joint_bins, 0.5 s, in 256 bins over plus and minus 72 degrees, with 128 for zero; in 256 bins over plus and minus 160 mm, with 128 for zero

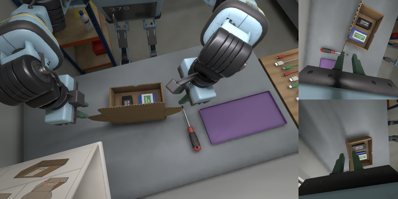R joints 144 0 -101 19 -68 107 -70, 663 -142 257, 0 7 -100, -100 -1 0, 24. L joints 138 20 -82 52 105 -101 -43, 642 155 243, 4 -24 -97, -98 -18 1, 24. Torso joints 351. Base. Camera 801 62 703, -32 -1 -95, 8 100 -4

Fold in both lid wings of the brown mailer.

127 125 128 122 128 129 126 56 129 118 129 103 126 123 101 56 128 128 128 128
